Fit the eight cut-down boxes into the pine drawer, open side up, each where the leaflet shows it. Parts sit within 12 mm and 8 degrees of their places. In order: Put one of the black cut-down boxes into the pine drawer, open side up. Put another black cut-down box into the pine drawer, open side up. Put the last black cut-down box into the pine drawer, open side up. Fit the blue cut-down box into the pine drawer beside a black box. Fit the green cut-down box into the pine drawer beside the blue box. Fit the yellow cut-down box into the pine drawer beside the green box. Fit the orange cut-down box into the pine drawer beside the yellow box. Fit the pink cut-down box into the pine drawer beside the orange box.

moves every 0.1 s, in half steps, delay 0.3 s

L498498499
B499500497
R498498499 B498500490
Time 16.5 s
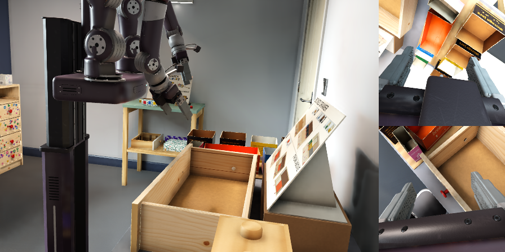C512 R493556550545576547572500431094e466444522 L498536638532591474493529595094e448425633

B496499480
B494499470
B493498460
B491498452
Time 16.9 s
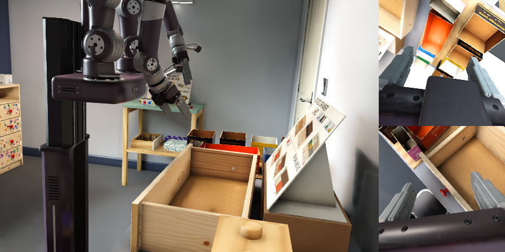C512 R491556548546576546570500429094e463444521 L499536636531591473496529595094e449425632

B489498444
B488498437
B487498432
B485498428
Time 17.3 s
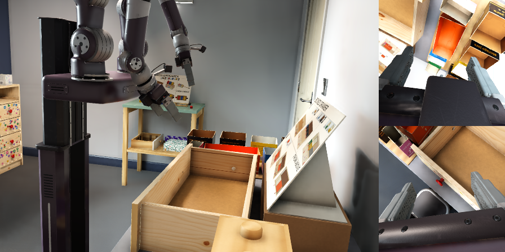C512 R482557537552576539559500419094e450444514 L503536623527591469510529595094e452425626

B485498424
B485498422
B485497422
B485497423
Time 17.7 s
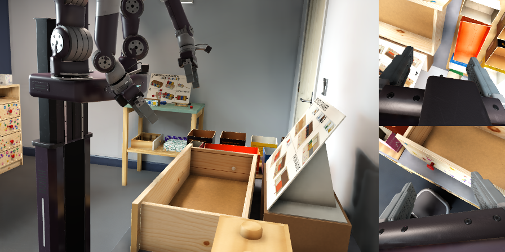C512 R464556524560576526540500408094e429444509 L504536603519591464531529591094e456425617

L500500500 B485498425
B486498429
B487498434
B488498439
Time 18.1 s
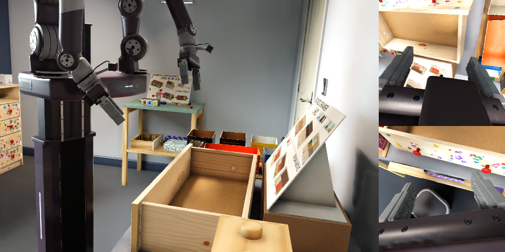C512 R443556514564576511517501401094e405444508 L500536581510591461551529581094e457425607

B490498446
B491498455
B493499464
B495499473
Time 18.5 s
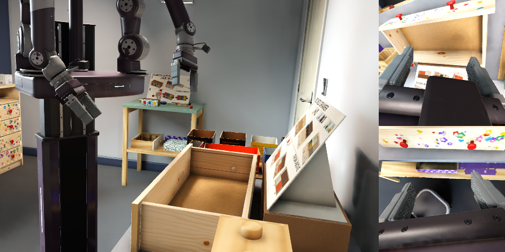C512 R425556511565576499498500400094e386444512 L494536566503591459566529569094e457425599

B497499483
B498500492
hold
hold
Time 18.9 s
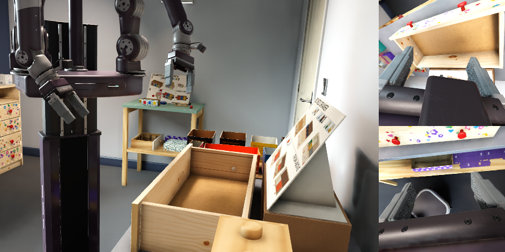C512 R417556510565576493489500401094e378444514 L490536559499591459572529564094e456425595

hold
hold
hold
R499502502 L499502502
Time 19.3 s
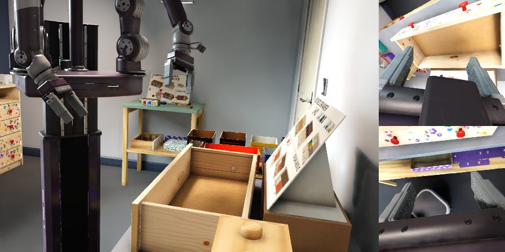C512 R417556510565576493489500401094e378444515 L490536559499591459572529563094e456425595

R499512502e500514500 L499512502e500514500
R500528500e500530500 L500528500e497530501
R500542500e501542498 L498542499e501542498
R500550500e502552494 L498550499e509546496
R498548499e500548496 L500548500e507546497
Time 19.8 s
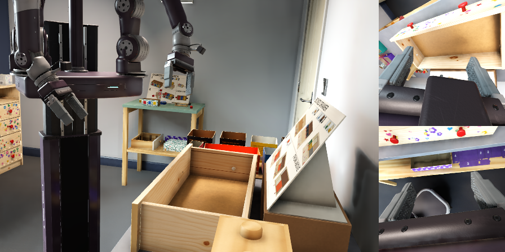C512 R417560510565576493489500401094e378447514 L490540559499591459572529563094e456429595

R498544499e500546500 L499544502e502544501
R499542502e499542502 L499542502e499544502
R499542502e500542500 L499542502e499544502
R499540502e499540502 L499540502e497542501
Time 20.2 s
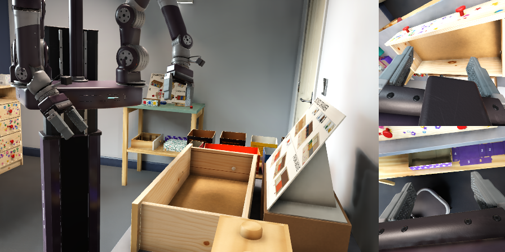C512 R417571510565576493489500401094e378458513 L490551559499591459572529563094e457439595

R500530500e497532508 L500530500e491538504
R500516500e496516510 L500516500e489524503
hold
hold
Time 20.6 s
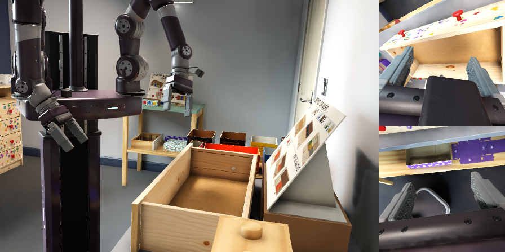C512 R417580510565576493489500401094e378467514 L490559559499591459572529563094e456448595

hold
hold
hold
hold
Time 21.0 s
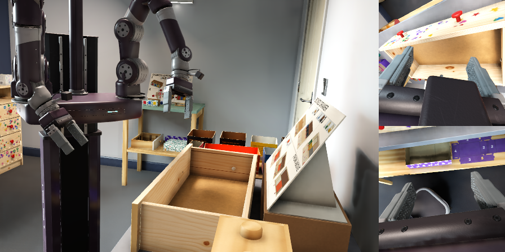C512 R417580510565576493489500401094e378467515 L490560559499591459572529563094e456449595

L503498502499504497500
L512500507499508494500
L521500511499512490500
L530500516501516487500
L538502522501522484500
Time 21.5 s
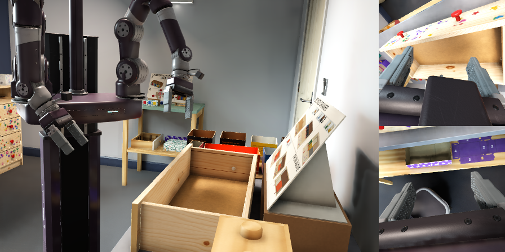C512 R417580510565576493489500401094e378467515 L491560559499591459574528561094e456449596

L544502528501526479500
L550502536502530475500
L555504544504534472500e527508510
L559504553505538470500e532508513
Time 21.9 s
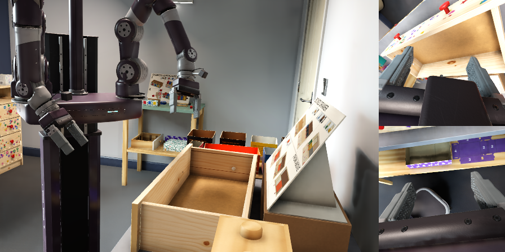C512 R417580510565576493489500401094e378467515 L500560564504591458586518548094e460451597

L562504563509542468500e529510518
L562506574512544465500e528512523
L558508584513546464500e529512530
L555510593516548463500e530514535
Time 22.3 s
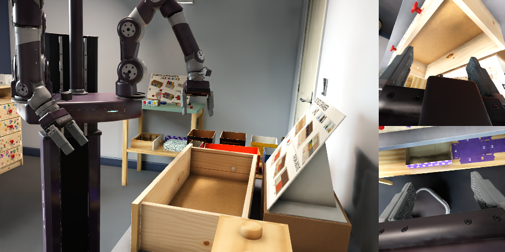C512 R417580510565576493489500401094e378467515 L513561575512590458598496520094e466453600

L551510603520550461500
L544510610525552461500
L532512617527550465500
L524514624529550466500
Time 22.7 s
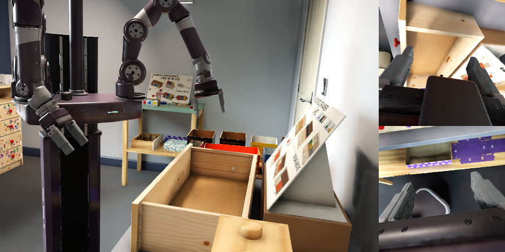C512 R417580510565576493489500401094e378467515 L525563596523590462593468481094e472456608

L513514626530552467500
L503514627534550469500e502518553
L492514625537548471500e498516553
L484514620537546476500
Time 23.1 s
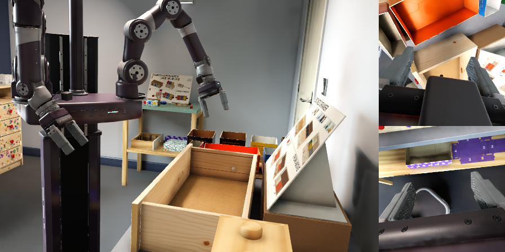C512 R417580510565576493489500401094e378467515 L531567622533589468566454440094e474461619

L475514614537544478500
L468514607535542482500
L463512600533538485500
L461512589532534487500
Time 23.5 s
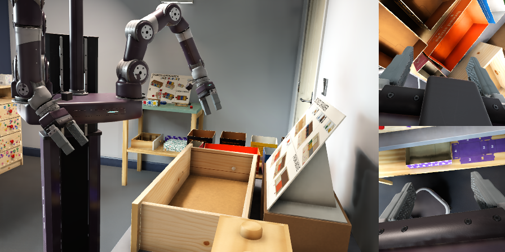C512 R417580510565576493489500401094e378467515 L528570649541589477530464412094e473466631

L460512579530532490500
L460508567526528493500
L463508555522522495500e482508524
L471506543519518496500e486506519
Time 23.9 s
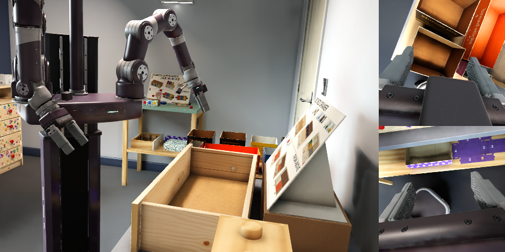C512 R417580510565576493489500401094e378467515 L520573669545588485500483401094e468471639

L477504533515514498500e489506514
L482502522510510499500e490504508
L489500510e495502504
L496500502503500499500e497500501
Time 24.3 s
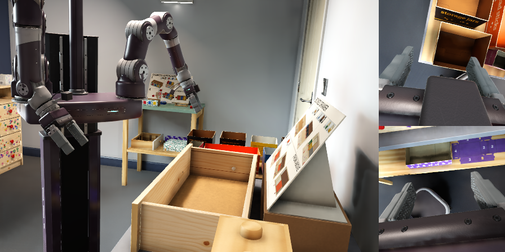C512 R417580510565576493489500401094e378467515 L514575679546588490484497401094e465473644

Le500498500
L499498497
hold
hold
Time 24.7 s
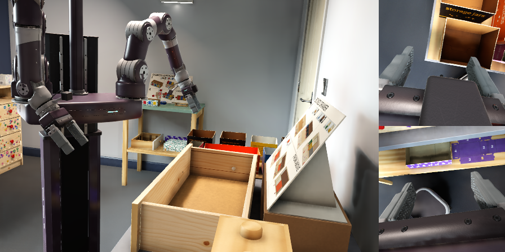C512 R417580510565576493489500401094e378467515 L512575681547588492482500402094e464473644

hold
L498496496
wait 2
L502500497500500500460
L509514494499500502460
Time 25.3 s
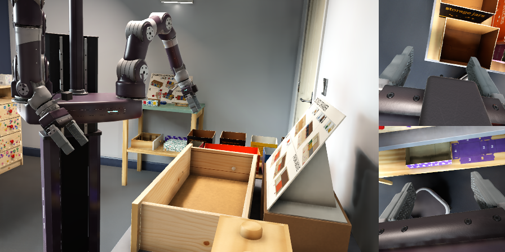C512 R417580510565576493489500401094e378467515 L512575681547588492483500402094e464473644

L516530493499500502460
L521540492500500500460
L523544491
L523544491500500500500
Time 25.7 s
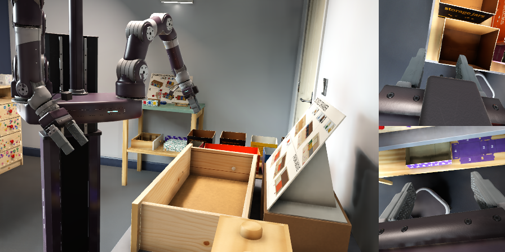C512 R417580510565576493489500401094e378467515 L514578680546588491483499402042e466475645

L523542491
L523542491
L521542492
L521542492
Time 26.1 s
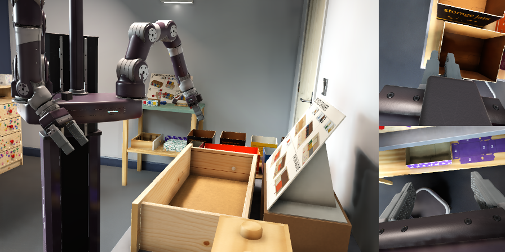C512 R417580510565576493489500401094e378467515 L520589678545589491482499402014e471482648

L523542493
L519536496
L514526497
L507514497
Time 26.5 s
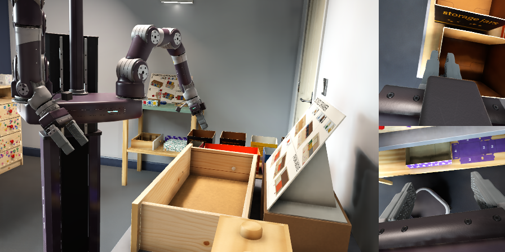C512 R417580510565576493489500401094e378467515 L524597677545589491482499402014e475488650

hold
hold
hold
L498498499500500500486
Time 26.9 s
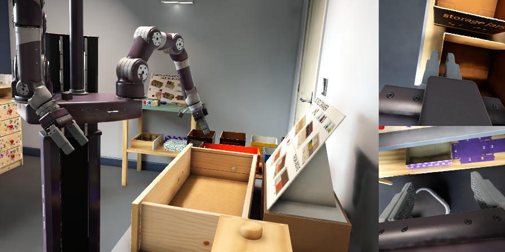C512 R417580510565576493489500401094e378467515 L527603677545589491482499402014e478494651

hold
hold
hold
L499492497
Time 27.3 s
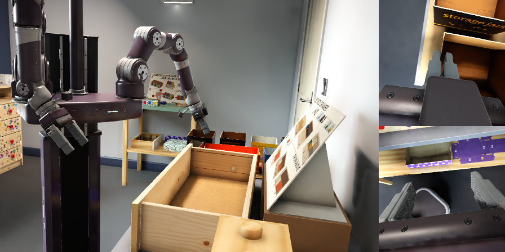C512 R417580510565576493489500401094e378467515 L527603677546589491482499402001e478494651

L499472497
L498448499503500499500
L498426499
L499410497
L499400497
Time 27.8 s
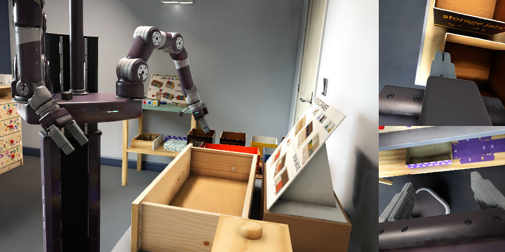C512 R417580511565576493489500401094e378467515 L527599677546589491482499402001e477489649

L500394493
L504398474
L506410449
L510434424
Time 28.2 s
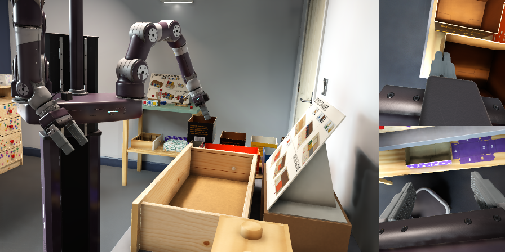C512 R417580510565576493489500401094e378467515 L527579677546588493483501401001e472474642

L513456404
L515472394498502499500
L514480391
L512484391497502501500
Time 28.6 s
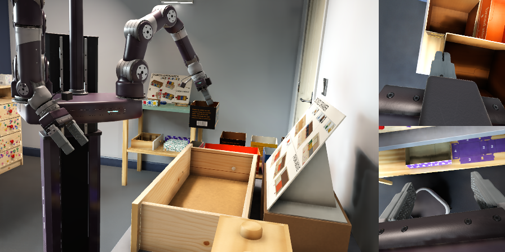C512 R417580510565576493489500401094e378467515 L529562664546589493483501401001e468463628

L510486390
L510486390
Re499500502 L511486389e489478458
L509488388
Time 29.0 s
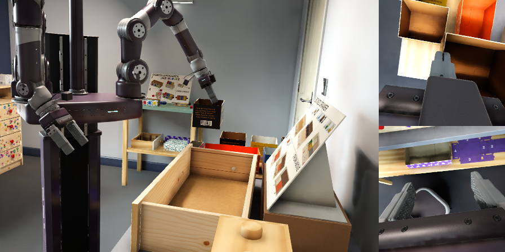C512 R417580510565576493489500401094e378467515 L532558641546589493482501402001e464458615

L508490389
L505490390
L505490390497504498500
L507492388
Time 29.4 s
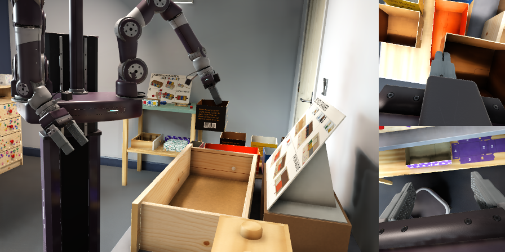C512 R417580510565576493489500401094e378467515 L534556617546589493482501402001e463453606

L504492392497502501500
L503494412
L502496433
L501494442e499504478
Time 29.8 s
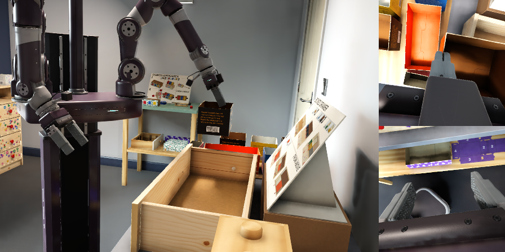C512 R417580510565576493489500401094e378467515 L535554593546588492481501402001e466449598

Re499500497 L498492442e494508480
L499492423500500500500
R497498501 L499498396
L499504388498502499500
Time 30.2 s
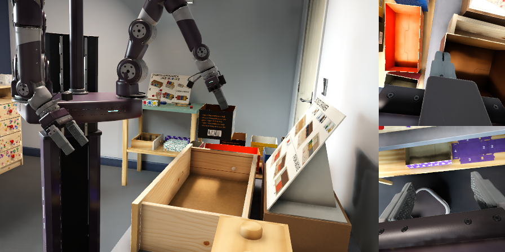C512 R417580510565576493489500401094e378467515 L536555580545589491480500402001e467449594

L497506389
L494506390
L493508391
L493510391497502501500
